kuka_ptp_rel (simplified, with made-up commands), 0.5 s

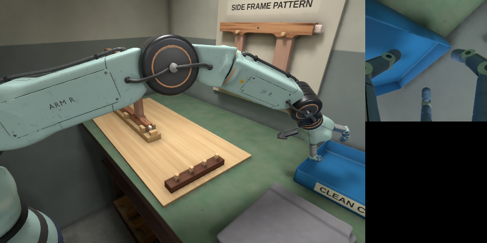R joints 30 59 47 29 23 -51, 735 -398 109, 67 -23 -70, 73 11 67, 88, tips 0 -52 147, 45 26 147, -45 26 146. Torso joints 222. Base. Camera 24 -461 467, 64 62 -45, 69 -72 -1

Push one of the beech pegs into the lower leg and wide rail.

PTP_REL {A1 -0.37, A2 2.53, A3 -0.33, A4 0.85, A5 -2.00, A6 -0.78}
GRIP(88.5)
